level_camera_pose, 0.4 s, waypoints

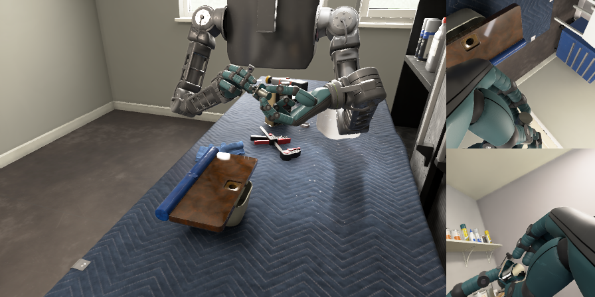R 71 204 691, 57 12 -81, -56 -66 -49, 32, tips 15 23 125, 24 71 125, 6 71 125, -10 40 66. L 99 210 660, -90 -43 5, 43 -88 20, 12, tips 15 -35 124, 24 -62 125, 7 -62 125, -10 -42 56. Camera 530, 0 46 89, 100 1 0
R518551423557512419444434451032t500500500i500500500m500500500r500500500 L525552415410457505543412520012t500500500i500500500m500500500r500500500

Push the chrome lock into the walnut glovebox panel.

R517551423557512419444434451017t500509500i500492500m500492500 L525552415410457505543412520000t503476491i498513495m499512495r500501500
